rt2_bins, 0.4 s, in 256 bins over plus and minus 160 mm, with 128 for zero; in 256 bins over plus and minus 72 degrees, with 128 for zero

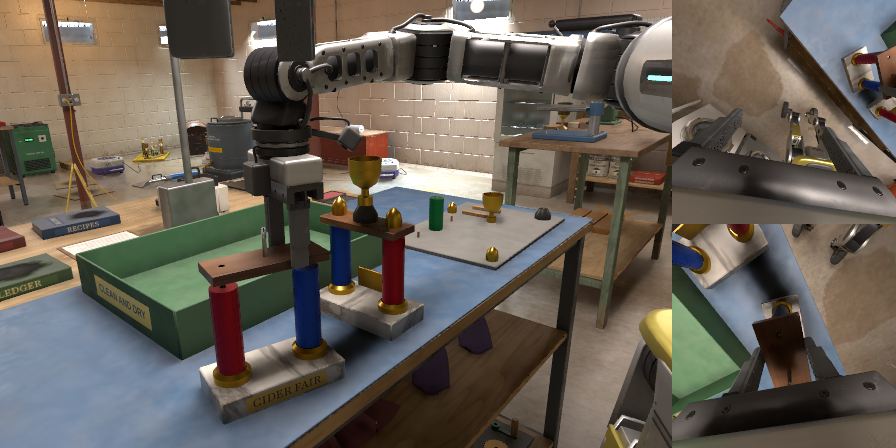R 493 -38 1032, 1 0 -100, -67 74 0, 55. L 395 289 1262, 0 0 -100, 0 -100 0, 110. Base. Camera 316 516 1245, 19 -93 -30, -98 -19 -3

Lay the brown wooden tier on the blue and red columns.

0 128 128 119 128 128 128 151 128 128 128 128 128 128 0 128 128 128
